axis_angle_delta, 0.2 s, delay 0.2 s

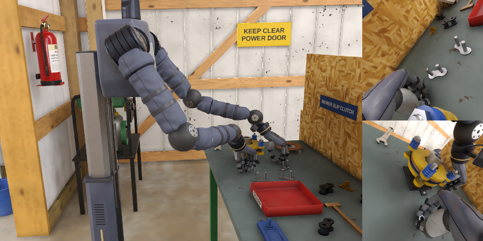R 481 68 15, 3 3 -100, 63 77 4, 8, tips 16 33 124, 21 55 125, 4 58 125, -13 51 121, -28 54 109. L 654 166 15, 3 -1 -100, -91 41 -4, 10, tips 15 -35 124, 21 -59 126, 3 -60 125, -13 -54 121, -28 -56 109. Base. Camera 278 -1216 553, -4 97 -24, 100 4 -3

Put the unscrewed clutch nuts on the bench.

right position: 0.1 0.0 0.0; rotation: -0.40 0.82 -0.41 0.1; gripper: 0.9; thumb: 0.0 -0.2 0.0; index: 0.0 0.1 0.0; middle: 0.0 0.1 0.0; ring: 0.0 0.2 0.0; little: 0.0 0.2 0.0
left position: 0.0 0.0 -0.2; rotation: 0.47 0.87 -0.11 0.1; gripper: 1.2; thumb: 0.0 0.1 0.0; index: 0.0 -0.2 0.0; middle: -0.1 -0.2 0.0; ring: 0.0 -0.2 0.0; little: 0.0 -0.2 0.0
base: 0.0 0.0 0.0
